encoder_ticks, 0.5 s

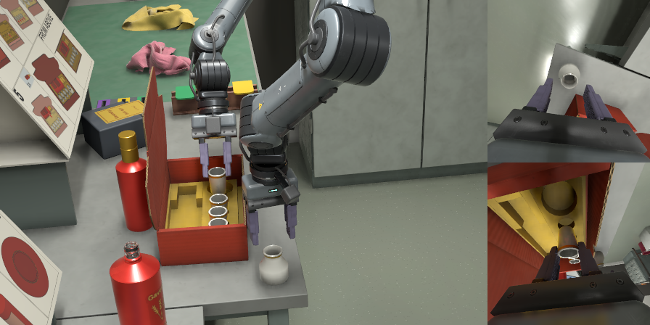R joints 21 21 -74 80 -36 -25 15, 281 48 103, -2 52 -85, -100 -5 0, 37. L joints -7 58 -57 106 -31 -47 21, 160 293 103, 0 0 -100, 97 26 0, 60. Torso joints 787. Base. Camera 109 1569 954, 7 -88 -48, -100 -4 -7
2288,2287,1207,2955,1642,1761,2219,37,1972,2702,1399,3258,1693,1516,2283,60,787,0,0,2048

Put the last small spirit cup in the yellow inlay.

2289,2277,1201,2916,1651,1796,2194,33,1975,2688,1393,3233,1705,1524,2266,60,787,0,0,2048
